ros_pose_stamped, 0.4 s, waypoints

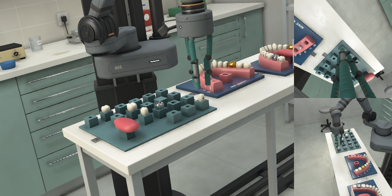R 434 192 57, 0 -1 -100, 90 44 0, 28. Base. Camera 1458 -62 390, -94 9 -32, 14 98 -14
pose: {position: {x: 0.4342, y: 0.1922, z: 0.0574}, orientation: {x: 0.528, y: 0.849, z: -0.003, w: 0.002}}
gripper: {position: 0.0281}
base: {forward: 0.0000, left: 0.0000, turn_left: 0.000}

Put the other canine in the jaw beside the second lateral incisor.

pose: {position: {x: 0.4350, y: 0.1909, z: 0.0606}, orientation: {x: 0.374, y: 0.927, z: -0.003, w: -0.001}}
